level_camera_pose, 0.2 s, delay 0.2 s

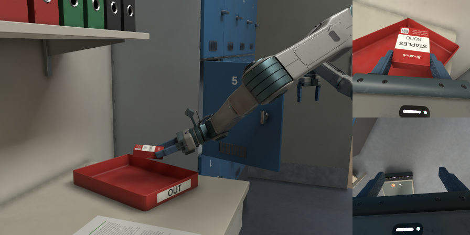R 700 270 1938, 0 100 0, 91 0 42, 110. L -56 347 1208, -92 38 -4, -4 0 100, 71. Camera 1256, 0 19 98, 100 0 0
R675567735500600500591500542110 L486587552408538496496500600071

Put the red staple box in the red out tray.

L465596544410544498498500600061
